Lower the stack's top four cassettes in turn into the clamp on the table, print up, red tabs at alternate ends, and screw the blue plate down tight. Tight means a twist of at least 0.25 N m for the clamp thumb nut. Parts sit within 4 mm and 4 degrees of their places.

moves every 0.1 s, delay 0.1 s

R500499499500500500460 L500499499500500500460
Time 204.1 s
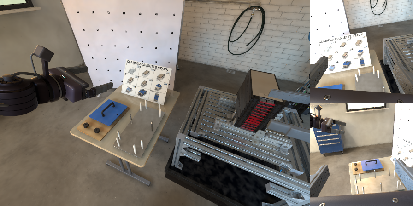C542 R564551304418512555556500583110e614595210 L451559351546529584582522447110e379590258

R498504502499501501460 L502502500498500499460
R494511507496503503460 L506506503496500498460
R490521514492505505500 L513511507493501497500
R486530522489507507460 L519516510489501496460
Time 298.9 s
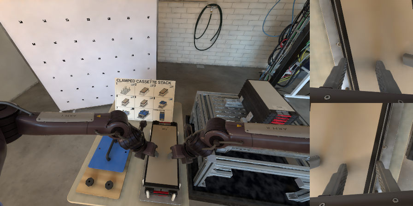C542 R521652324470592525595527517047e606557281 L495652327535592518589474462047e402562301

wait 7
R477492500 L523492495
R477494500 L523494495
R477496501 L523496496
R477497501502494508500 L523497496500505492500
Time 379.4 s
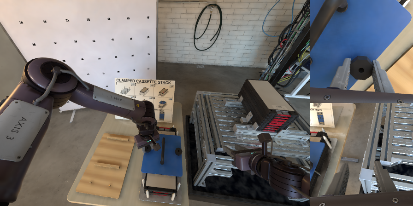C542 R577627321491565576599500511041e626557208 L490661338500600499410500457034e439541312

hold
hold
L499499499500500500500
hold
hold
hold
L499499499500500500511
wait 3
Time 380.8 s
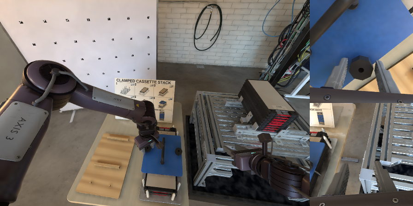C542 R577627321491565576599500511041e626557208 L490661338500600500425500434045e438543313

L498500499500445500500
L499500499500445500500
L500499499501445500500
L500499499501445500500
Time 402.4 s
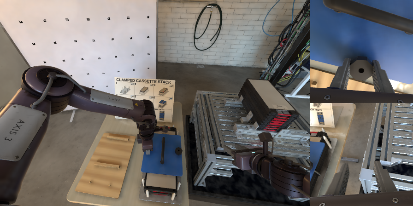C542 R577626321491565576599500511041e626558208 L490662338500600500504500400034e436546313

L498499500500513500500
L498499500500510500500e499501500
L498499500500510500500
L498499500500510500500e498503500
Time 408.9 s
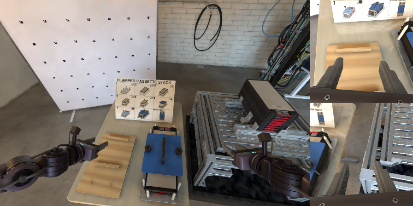C542 R578627322491565576599500511041e627558209 L435637336525564573595500468060e367556241

hold
hold
hold
hold
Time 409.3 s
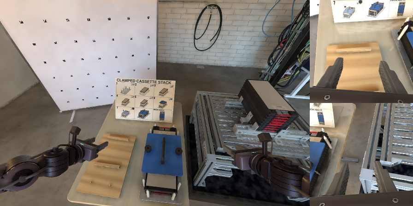C542 R578627321491565576599500511041e627558209 L435637336525564573595500468060e367556241

done
